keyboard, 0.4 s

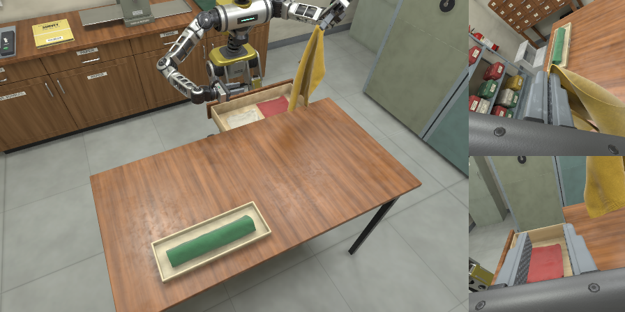R 29 844 1141, 90 9 42, 42 0 -91, 37. L 341 541 1115, -57 32 -76, -31 77 56, 2. Base. Camera 1845, 0 76 65, 100 -1 0

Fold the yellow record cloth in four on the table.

L> x2
